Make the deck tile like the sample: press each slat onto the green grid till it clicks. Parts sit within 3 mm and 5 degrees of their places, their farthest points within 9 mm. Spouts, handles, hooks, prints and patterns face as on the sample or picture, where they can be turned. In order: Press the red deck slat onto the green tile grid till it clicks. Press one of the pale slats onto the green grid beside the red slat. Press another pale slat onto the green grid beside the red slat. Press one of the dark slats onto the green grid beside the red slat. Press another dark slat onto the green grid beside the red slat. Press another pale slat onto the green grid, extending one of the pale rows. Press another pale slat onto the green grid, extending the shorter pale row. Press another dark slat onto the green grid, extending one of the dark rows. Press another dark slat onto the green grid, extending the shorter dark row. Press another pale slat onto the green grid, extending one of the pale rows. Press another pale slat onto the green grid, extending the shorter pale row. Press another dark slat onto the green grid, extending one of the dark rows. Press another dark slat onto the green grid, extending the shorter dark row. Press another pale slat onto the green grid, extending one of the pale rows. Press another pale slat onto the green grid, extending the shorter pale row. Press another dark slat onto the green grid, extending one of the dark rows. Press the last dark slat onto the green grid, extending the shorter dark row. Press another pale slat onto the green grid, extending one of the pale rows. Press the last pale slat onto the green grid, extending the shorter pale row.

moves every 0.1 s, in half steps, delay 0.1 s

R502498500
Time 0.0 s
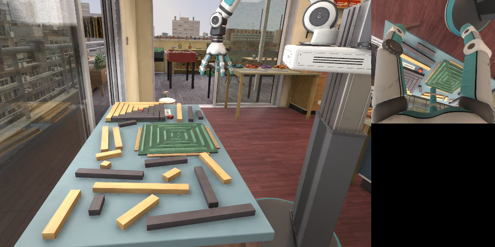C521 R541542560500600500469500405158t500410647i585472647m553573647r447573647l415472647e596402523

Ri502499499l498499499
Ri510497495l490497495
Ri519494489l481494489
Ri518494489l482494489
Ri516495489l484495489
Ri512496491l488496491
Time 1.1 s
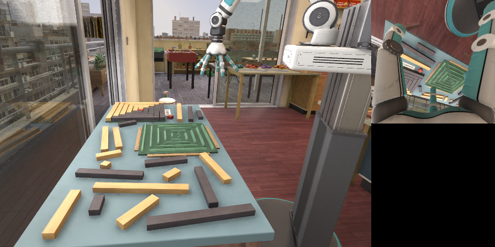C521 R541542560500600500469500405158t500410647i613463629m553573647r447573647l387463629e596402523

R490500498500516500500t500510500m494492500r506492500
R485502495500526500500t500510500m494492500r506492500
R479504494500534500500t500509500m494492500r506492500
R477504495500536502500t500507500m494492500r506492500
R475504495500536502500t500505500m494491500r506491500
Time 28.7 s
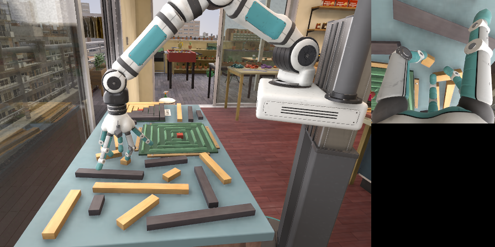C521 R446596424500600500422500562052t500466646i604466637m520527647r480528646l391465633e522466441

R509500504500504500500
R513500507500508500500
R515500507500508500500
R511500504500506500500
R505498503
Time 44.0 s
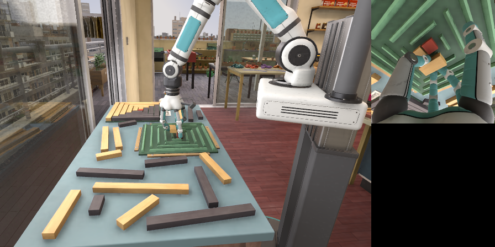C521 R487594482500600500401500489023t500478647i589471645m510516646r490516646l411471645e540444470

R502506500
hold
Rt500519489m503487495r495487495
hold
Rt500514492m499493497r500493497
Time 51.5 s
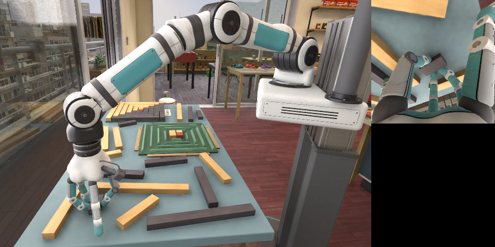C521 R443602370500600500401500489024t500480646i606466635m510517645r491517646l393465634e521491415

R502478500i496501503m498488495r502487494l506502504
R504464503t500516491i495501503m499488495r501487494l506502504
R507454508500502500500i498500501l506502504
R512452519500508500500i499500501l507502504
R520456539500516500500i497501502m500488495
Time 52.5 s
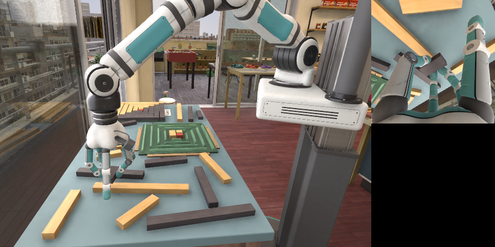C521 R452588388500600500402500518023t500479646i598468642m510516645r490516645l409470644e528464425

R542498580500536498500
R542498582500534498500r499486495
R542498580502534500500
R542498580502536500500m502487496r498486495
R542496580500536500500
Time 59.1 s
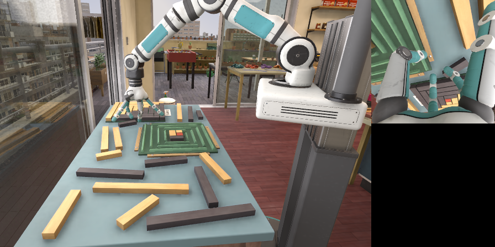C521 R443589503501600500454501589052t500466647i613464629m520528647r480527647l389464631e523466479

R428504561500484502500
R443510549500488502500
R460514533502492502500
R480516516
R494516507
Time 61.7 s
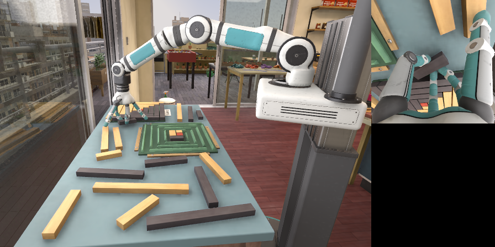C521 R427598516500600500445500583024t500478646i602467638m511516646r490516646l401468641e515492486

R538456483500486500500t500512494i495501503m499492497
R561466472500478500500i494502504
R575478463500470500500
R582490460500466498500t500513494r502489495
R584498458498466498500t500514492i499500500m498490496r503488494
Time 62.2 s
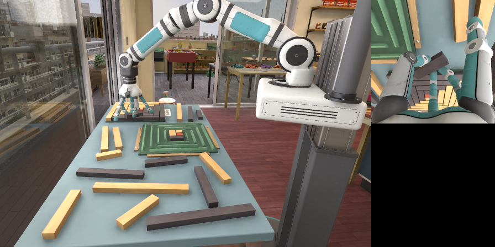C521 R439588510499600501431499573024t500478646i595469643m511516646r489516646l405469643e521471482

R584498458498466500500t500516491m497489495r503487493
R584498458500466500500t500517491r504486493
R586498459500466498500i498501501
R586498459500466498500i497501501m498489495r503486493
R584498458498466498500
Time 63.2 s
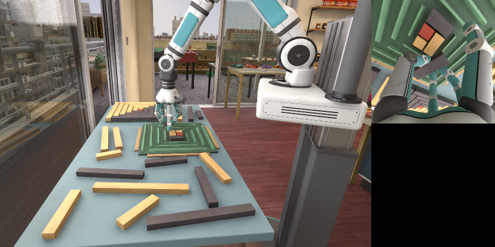C521 R484588487500600501401499516024t500478646i589471645m511516646r489515646l405469643e542442471

R577506463500470500500t500513494
R563512470500476500500
R545520479500482500500
R524524491498490498500
R509524498
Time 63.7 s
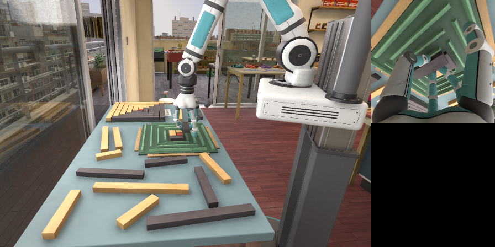C521 R503591477499600501401499490025t500477647i589471645m512515646r489515646l406469644e548437468

R504518501
R502512500t500514493r499489496
hold
R502500502
Rm502493498
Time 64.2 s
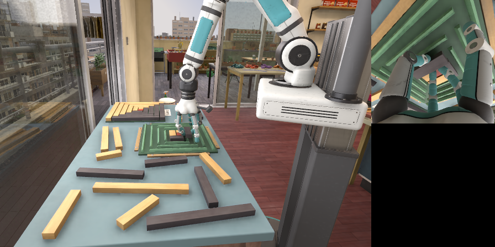C521 R504596477500600500401500488025t500477647i589471645m511515646r488515646l406469644e545440468

hold
Rt500511495m501496499r501493497l496499497
R500502500502498502500t500504498m501498499r500497499l498500499
R496506499t500499500m500500499r499500500l499500500
R498504500500498500500m501500500r499500500
Rt500500499m501501500r499501500
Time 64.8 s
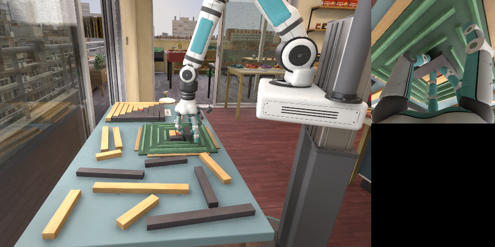C521 R503596477499600501401499488026t500476647i589471645m511516646r488515646l405470644e544441468

Rt500500499r499502500
Rt500498499i504499498m504505501r496506501l497499498
R505494503t500494499i510497494m507509501r493510501l492497495
R511490504t500491499i516495491m510514501r490514501l491497493
R524490511t500493500i515495490m507510500r493510500l493497494
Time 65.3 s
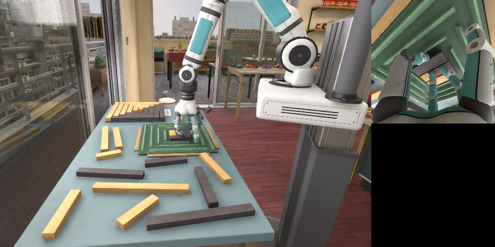C521 R503596477500600500401500487035t500472646i593470643m514519646r485519646l402468641e544441468

R535494518t500497500i511496492m503505500r497505500l490497492
R534500515t500500501i508497493m500501501l489496491
R524504511i506498495r501500501l492497493
R513514507m500499500l496499496
R505524503r501499500l497499497
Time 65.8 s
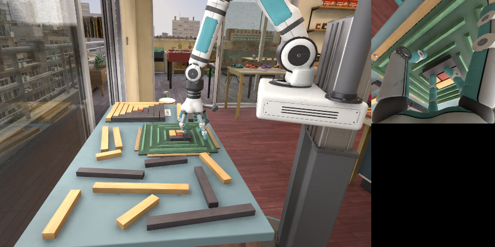C521 R510596480500600500401500487054t500466647i611464631m520528647r479528646l391464632e547439470

R506534501l497499497
R508542500
R512542500m498503503r500503503
Rm498504505r500505505
Rm498505507r500506506
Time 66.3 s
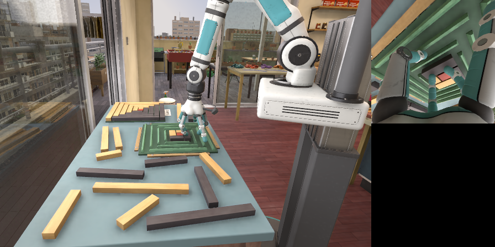C521 R508598481495600500401495487049t500466647i613463629m522524642r480523642l388463629e545440471

Rm497506507r500507506
Rm497507508r500508507
R514532501m497508507r500509506
R514524501m497509507r500510507
R512510500m497510506r500511506
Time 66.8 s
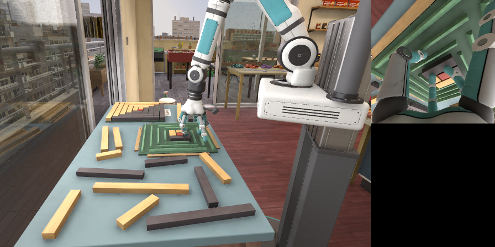C521 R509597481495600500401495487049t500466647i613463629m521525645r480524646l387463629e547439471

R508494500m497509505
R495480495502504492500
R478468489501510494500r500505501
R458468477501520496500m501496497r500496497
R436476464500530498500m502494496r500494496
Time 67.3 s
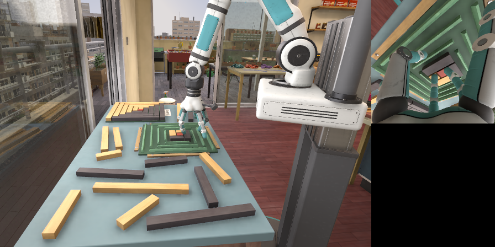C521 R508592479499600500400499491059t500466647i613463629m518534651r480534651l387463629e550437469

R425488458498534500500r500494497
R420496455498536500500
R418500454500538500500
R418500454500538502500
R420498455500536502500
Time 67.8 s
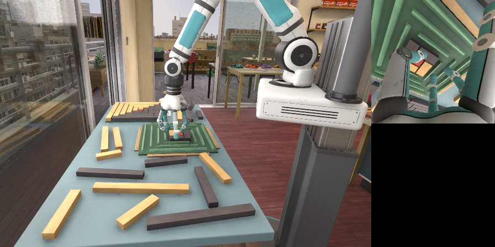C521 R487589468501600501403501523052t500466647i613463629m520528647r480528647l387463629e542441462

R420498455500536502500
R417498456500538502500
R417500456498538502500
R420500455498538502500
R420498455500538502500
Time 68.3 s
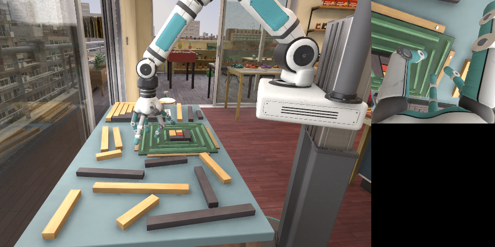C521 R464589455500600500417500556052t500466647i613463629m520528647r480528647l387463629e532451456

R418498454500536502500
R420498455500536502500
R421500457500536502500
R425504460500534502500
R441510467500528502500
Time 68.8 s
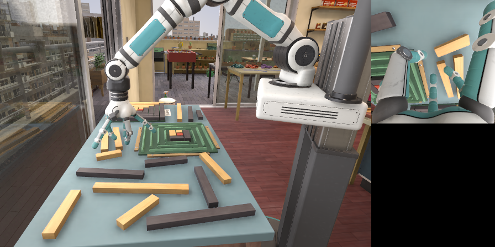C521 R441590442500600501442500581052t500466647i613463629m520528647r480528647l387463629e521465450

R460516477500520502500
R480518490
R495518497
R502512500500500500500
R502508500
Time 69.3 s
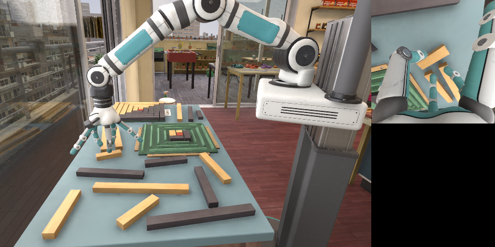C521 R431594436500600501455499589052t500466647i613463629m520528647r480528647l387463629e516476447

R502504502
hold
hold
hold
R504512501t500504500m498496500r503496500
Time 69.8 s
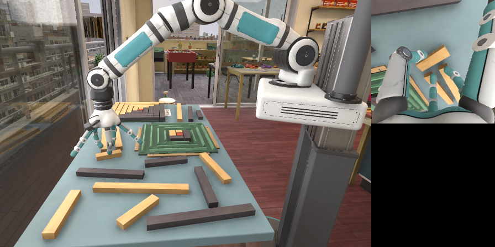C521 R431596436500600501455499589052t500466647i613463629m520528647r480528647l387463629e515477447

R504528501t500508500m496494500r505493500
R504528501500502502500t500510500m494491500r506491500
R502520500t500511499m493491499r507490499
Rt500506499m496495499r504494499
R502500500t500505500m496495500r503495500
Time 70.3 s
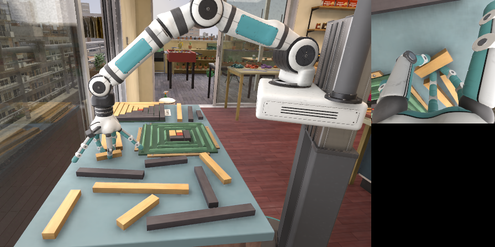C521 R431602436500600501456499590029t500478647i613463629m514519647r487518647l387463629e514480447

Rt500504498m499498499r502496498
Rt500510495i496501503m496493496r505492495l504501504
Rt500515491i494502505m493489492r508488491l506502505
Rt500516491i494502505m493489493r508487492l506502505
R504494501t500516491i494502505m494489494l506502505
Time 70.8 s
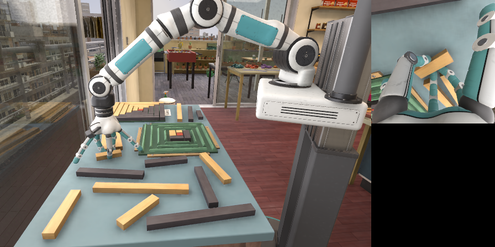C521 R431602436500600501456499590024t500479646i608465633m511517645r490517646l393465634e514480447

R504490501i494502505r505487494l506502505
R502478502i494502504m496489495l506502505
R502464502i494502504l506502504
R509454508i494502504l506502504
R519452514498502498500i493502504r504486493
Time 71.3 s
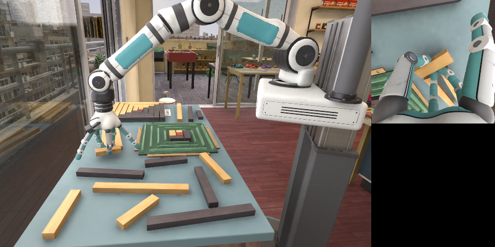C521 R431596436500600501456499590024t500479646i600467639m511517645r490517646l400467640e515477447

R538456532498506498500t500516491i493502504m497488494l505502503
R555466550500508500500i494502503m497488495
R570478564500510500500i495502503r504486493
R577490571500512500500l503501501
R579498574500514500500
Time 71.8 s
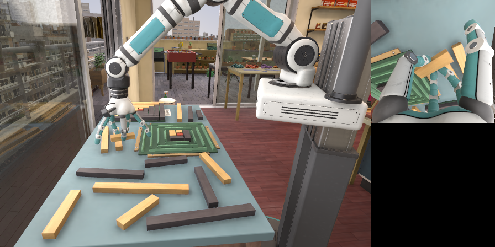C521 R444588448500600500462500592024t500479646i591470645m511517646r490516646l406469643e523462452

R581498572500512498500m497488494r503486493l503501501
R581498572500512498500m498488494l503501501
R579498572500512500500
R579498572500512500500
R579498572500512498500
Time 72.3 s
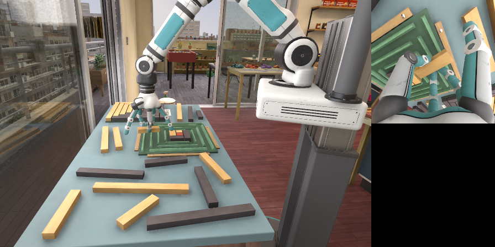C521 R466588468500600500473500596024t500479646i589471645m511516645r490516646l411471645e532450462

R581498572502512498500
R581498572502514500500m499488495r502485493
R577500571500514500500
R574506569500512500500
R558514553500508498500
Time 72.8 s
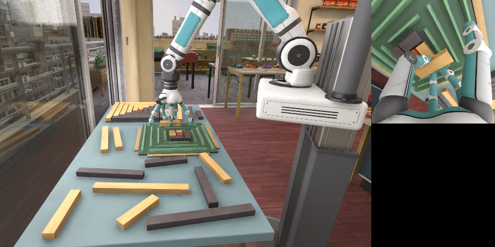C521 R487588488500600500485500599024t500478646i589471645m511516645r489516646l411471645e542442471

R541518537500506498500
R522524521
R511524508
R504518501m500488495r501485494
R502512498
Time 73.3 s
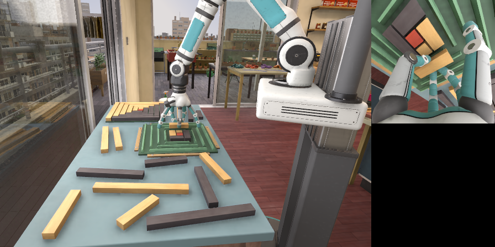C521 R494595495501600500489500599024t500478646i589471645m511516645r489516646l411471645e542444478

hold
R502500500
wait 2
R500502500500498500500t500509496m500494498r501493497
R498506498t500501500m500499500r500499500
R498504498500498500500t500499500m500501500r499500500
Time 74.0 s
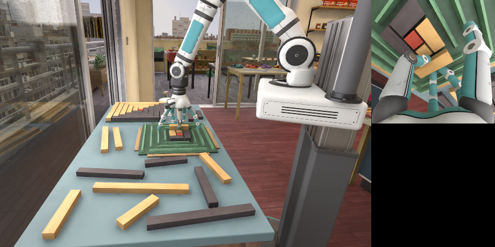C521 R494596495501600500489500599024t500478647i589471645m511516646r489516646l411471645e541445478

Rm501500500r499500500
Rt500498500m501500499r499500499
Ri502500499m502500499r499500499l498499499
R502496502t500493500i503499499m504503499r496503499l497499499
R500490508t500488500i513496492m508507500r492508499l487496493
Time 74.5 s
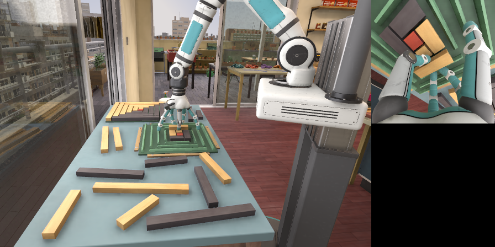C521 R494596495501600500488500599028t500477646i590471645m512519646r488518647l411471645e541445478

R499490524t500488500i516495489m508509501r492510500l484495490
R499494536t500494500i515495489m505507501l485495490
R499500535t500499501i511496491r498504501l489496491
R499504524i507497494l493498494
R501514513t500501500i505498496l495499496
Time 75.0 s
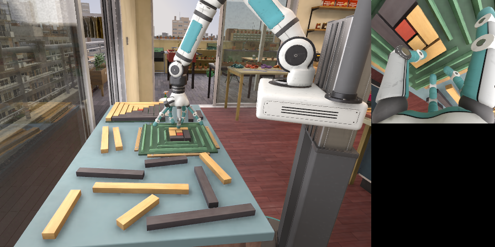C521 R493595501501600500488500599053t500465647i609465632m520527646r480528646l391465633e541446481

R502522502
R502538500
R502550502
R501548506t500498504
R502544509t500496506
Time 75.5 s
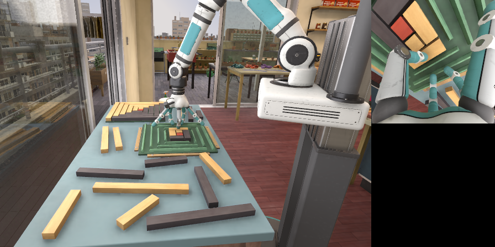C521 R493598501500600497487503599050t500470642i613463629m520528646r480528647l387464629e539448483

Rt500494508
Rt500493508
Rt500492509
R502542511t500491509
R502536511t500490508
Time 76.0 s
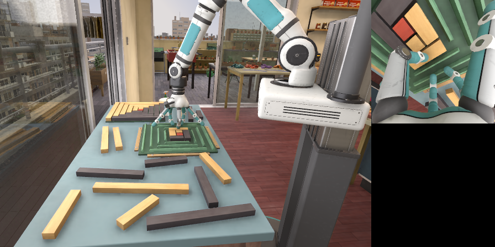C521 R493597501500600494487506599050t500470644i613463629m520528646r480528647l387464629e540448483

R502528509514502501500t500489508
R503514507t500489506
R501498504t500489505
R501482494512500500500
R501468478508496500500
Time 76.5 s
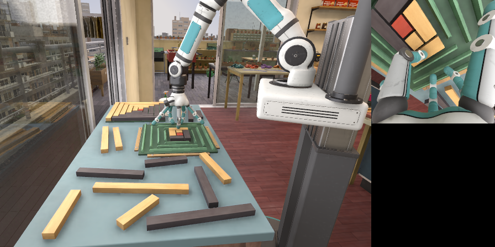C521 R492596502500600497487503599055t500462651i613463629m520528646r480528647l387464629e542446481

R496464450506492501500t500503498
R492474429504488501500t500507496
R488486412500486500500t500507496
R485494405500484500500
R486500401500484500500
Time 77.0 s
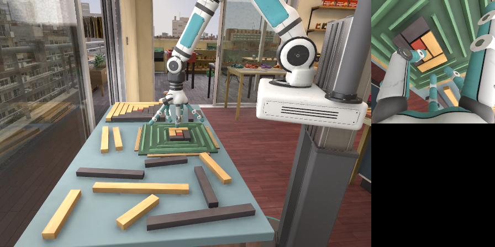C521 R490589487500600501479500598053t500465648i613463629m520528646r480528647l387464629e544441472

R486500401498484502500
R486500401498484502500
R488500401498484500500
R488500401498484500500
R486498403500484502500
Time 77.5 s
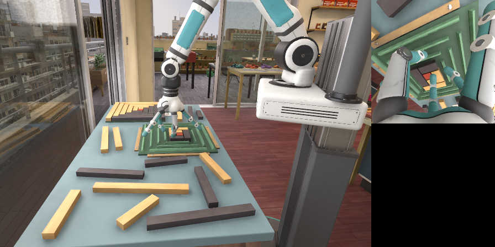C521 R486589460500600501464499593052t500466647i613463629m520528646r480528647l387464629e542441458

R486498403500484502500
R486498401498484500500
R486498401498484500500
R486500403498482500500
R488498403498482500500
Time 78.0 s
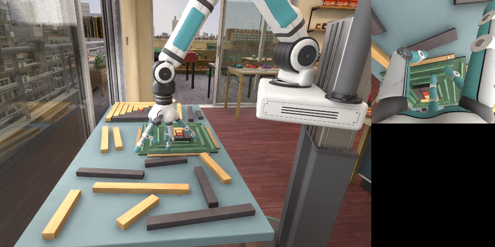C521 R482589432500600501450499587052t500466647i613463629m520528646r480528647l387464629e540444445

R486498401498484502500
R486498401498484502500
R486500403500484500500
R486498403500484500500
R486498401498484500500
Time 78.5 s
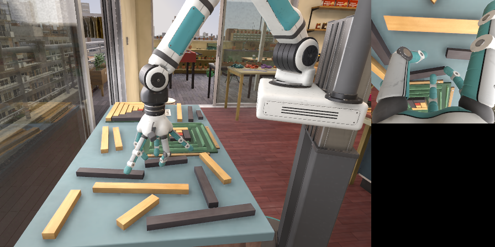C521 R477590404500600501437499577052t500466647i613463629m520528646r480528647l387464629e538449431

R488498403498484502500
R488498403498484502500
R488500403498484500500
R486504409500484500500
R490510429500488502500
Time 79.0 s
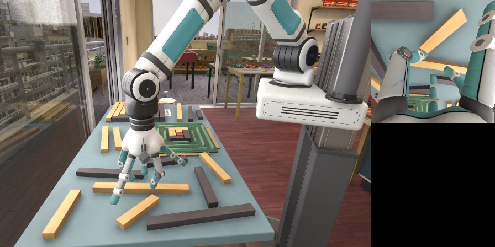C521 R473590377500600501425500567052t500466647i613463629m520528646r480528647l387464629e537458418

R494514452498492502500
R499516477
R501518494
R500514500
R502510500
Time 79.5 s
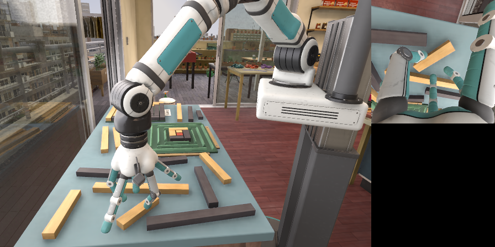C521 R471594365500600500421500562052t500466647i613463629m520528646r480528647l387464629e535466412

hold
hold
hold
hold
R504514503500498500500t500503500m499499501r501498500
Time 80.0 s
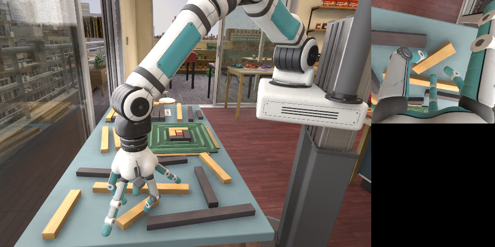C521 R471596365500600500421500562052t500466647i613463629m520528646r480528647l387464629e535467412

R504528503t500506500m497496501r503495500
R504528503t500509500m495494500r505493500
R504518503t500510500m494492500r506491500
R504508503t500506500m494491500r507491500
Rt500506500m497495500r504495500
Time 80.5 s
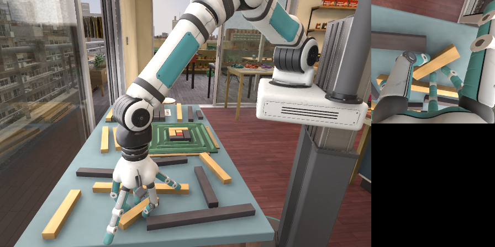C521 R472602365500600500421500561034t500477647i613463629m515521647r485520647l387464629e533470411

Rt500503499m496495499r501499499
Rt500507496i499500501m497496497r503495497l501500501
Rt500513493i496501503m494491494r506490494l504501503
Rt500517490i493502506m492488492r509487492l507502506
R502496500t500516491i494502505m493488493r508487493
